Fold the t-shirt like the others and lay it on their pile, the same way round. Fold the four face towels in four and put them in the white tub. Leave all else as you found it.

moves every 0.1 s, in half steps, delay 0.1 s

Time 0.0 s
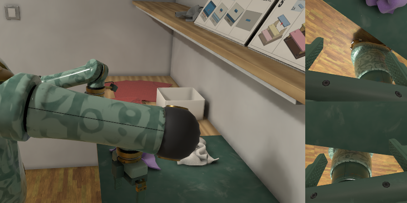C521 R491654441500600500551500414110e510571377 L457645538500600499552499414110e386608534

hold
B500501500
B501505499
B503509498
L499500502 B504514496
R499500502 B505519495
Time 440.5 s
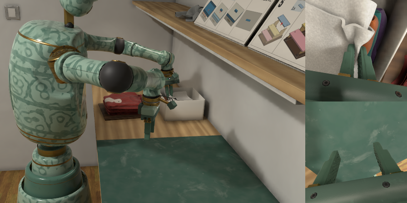C521 R508650536500600500474500403060e479575472 L537661673515599502403515483012e466599706

L492500500498500512508
L494500498498500512500
L492500498497500510500
L490498499498500506500
L490498499500500506500
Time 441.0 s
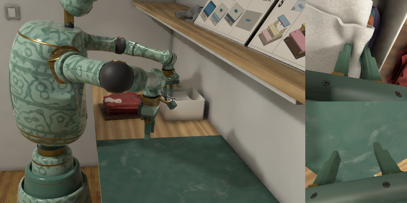C521 R508650536500600500474500403060e479575472 L536661672507600501402507482020e467598705

L490496499500500506500
L492492498499500504500
L494484498499500502500
L498474499
L502458501
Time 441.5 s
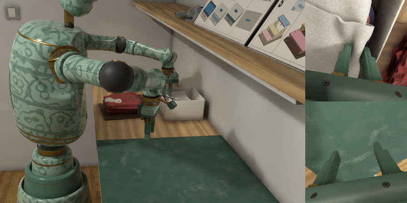C521 R508650536500600500474500403060e479575472 L534658672503600500402503482020e468596705

L506444502
L508434502501500498500
L508434500501500496500
L506444500501500496500
L504462501501500496500
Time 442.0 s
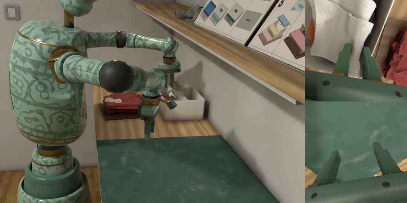C521 R508650536500600500474500403060e479575472 L536642673506600501402506483020e468588705

L502480501
hold
L500498500
hold
hold
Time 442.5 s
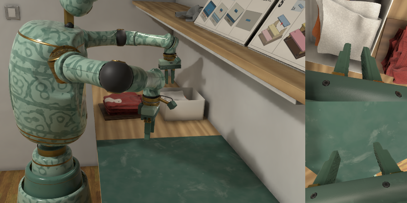C521 R508650536500600500474500403060e479575472 L536640673507600501402507483020e468587705

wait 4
L486496492498496499503
L472494481498490499507
L459490471500486500500
L447488461499482502506
L439486452498478501500
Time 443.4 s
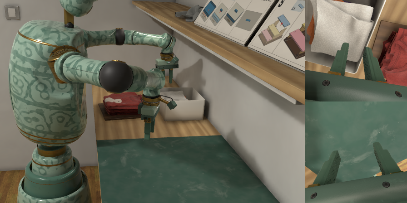C521 R508650536500600500474500403060e479575472 L530638668507600501403507475033e465585708

L436488449498478501506
L434488449498476501500
L435488447497476503505
L435490445497476503500
L437492446497476503505
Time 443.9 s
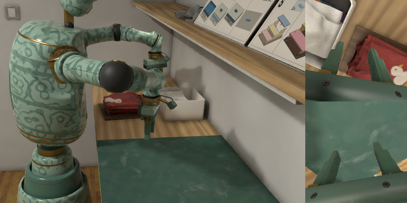C521 R508650536500600500474500403060e479575472 L513635655506600501411506455044e463580710

L436492443496474505500
L436492443498474506505
L436492441499474504500
L438492442499476504504
L444494443498476506500
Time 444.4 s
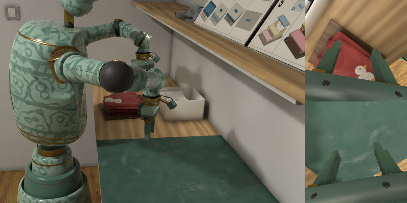C521 R508650536500600500474500403060e479575472 L497634640503600501424503435058e467572705

L449494447496478505500
L458496458497482503500
L467498469499488502500
L482498484499494502500
L493498494499498502503
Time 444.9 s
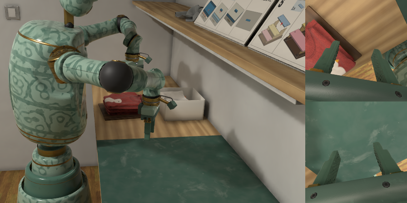C521 R508650536500600500474500403060e479575472 L486633628500600500435501424058e471568699

hold
hold
hold
hold
hold
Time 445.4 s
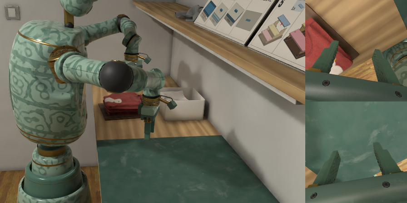C521 R508650536500600500474500403060e479575472 L486633628500600500436500423061e471568699

hold
hold
hold
hold
hold
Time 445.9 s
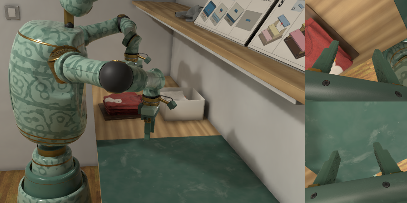C521 R508650536500600500474500403060e479575472 L486633628500600500436500423061e471568699

done
